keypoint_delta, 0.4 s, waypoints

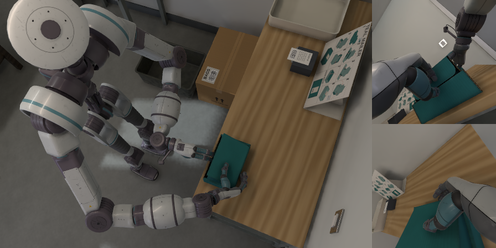R 46 1659 370, 20 29 94, 80 51 -33, 82, tips 25 7 154, 30 110 154, 5 110 155. L -82 1661 442, 82 55 -16, -51 83 23, 22, tips 22 -36 153, 30 -78 154, 6 -80 155. Base. Camera 2535, -11 93 35, 99 11 0

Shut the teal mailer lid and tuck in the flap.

R493503503500509502515497494t491498499i500500500m500500500 L498504500498503502502495500t500500500i500494502m500500500 B500500500
